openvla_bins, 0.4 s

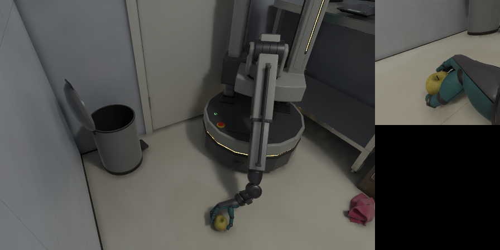R 155 474 1087, -31 94 -15, -94 -27 21, 65, tips 16 7 122, 21 89 123, 4 84 123, -12 84 119, -28 90 104. Camera 1095, 0 -77 -64

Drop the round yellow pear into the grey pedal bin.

128 128 128 128 128 128 164 127 126 128 128 123 128 128 128 128 128 123 128 128 127 128
